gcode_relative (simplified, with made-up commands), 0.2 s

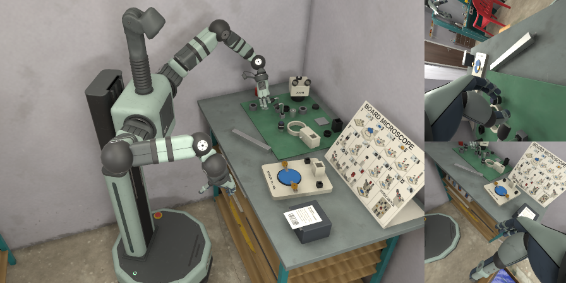R 377 -305 255, -48 5 -88, 72 60 -35, 81, tips 13 -10 103, 18 89 104, 3 90 105, -11 90 102. L 473 411 110, 30 10 -95, -12 99 7, 32, tips 13 -18 104, 20 -63 105, 6 -62 105, -8 -34 55. Base. Camera 589 -1182 1209, -18 75 -64, 98 21 -4

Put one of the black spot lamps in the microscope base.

T1 G91 G1 X0.5 Y0.1 Z-0.2
T2 G91 G1 X12.3 Y38.5 Z13.9 A-1.0 B-4.3 C12.1 S23.1
T2 M100 (thumb) 0.1 -4.3 -0.3
T2 M100 (index) 0.0 2.2 -0.5
T2 M100 (middle) 0.0 2.5 -0.4
T2 M100 (ring) -1.0 0.0 -0.8
M100 (base) -0.3 0.3 0.0
